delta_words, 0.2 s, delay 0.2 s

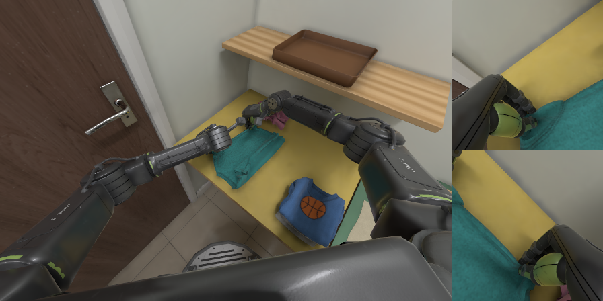R 107 574 556, 6 100 7, -78 1 63, 0, tips 15 41 125, 21 54 126, 4 50 127, -13 47 122, -28 49 109. L -45 572 430, 16 98 10, 64 -3 -77, 1, tips 14 -38 126, 20 -54 126, 3 -54 126, -13 -48 122, -28 -49 110. Base. Head -8 54. Camera 603, 0 81 59, 100 0 0

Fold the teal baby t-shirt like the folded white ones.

R right 2 up 10 near 3 tipaway 3 tipleft 3t502522492i499488495m501492496r500501500l500501500 L right 6 up 14 near 4 tipaway 1 ccw 3 tipleft 1 close 1t502486496i500508497m501505498r500500500l500500500 B500500500 E501500
